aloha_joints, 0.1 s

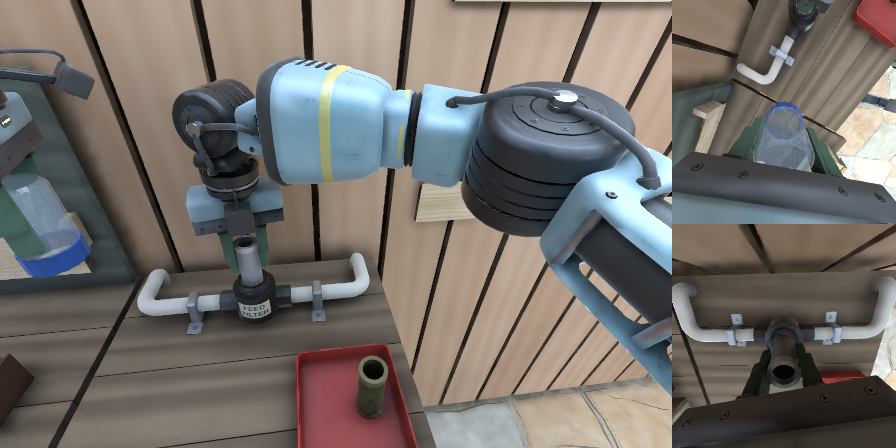R joints 140 6 -100 63 -73 89 -124, 611 -19 873, 0 0 -100, 0 -100 0, 32. L joints 160 25 -113 74 -58 93 137, 593 180 992, 0 0 -100, -100 -7 0, 57. Torso joints 265. Base. Camera 239 -28 1183, 77 -26 -58, -32 -95 0
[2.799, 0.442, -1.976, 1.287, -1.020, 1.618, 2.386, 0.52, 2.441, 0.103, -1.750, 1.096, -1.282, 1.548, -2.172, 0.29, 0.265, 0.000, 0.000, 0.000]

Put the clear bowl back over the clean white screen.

[2.799, 0.442, -1.976, 1.286, -1.020, 1.618, 2.386, 0.43, 2.438, 0.104, -1.752, 1.100, -1.284, 1.543, -2.170, 0.55, 0.265, 0.000, 0.000, 0.000]
